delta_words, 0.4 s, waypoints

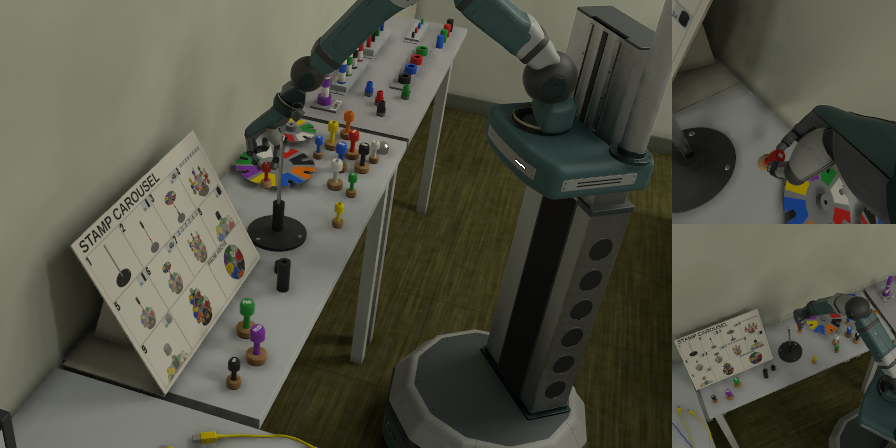R -79 953 1651, 15 98 -12, -97 17 18, 9, tips 15 29 124, 16 60 125, 6 44 64. Base. Camera 1071, 5 55 83, 100 -9 0

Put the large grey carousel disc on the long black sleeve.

R right 20 down 59 away 26 cw 2 close 9t501510497i501490497m500501498 B500500500
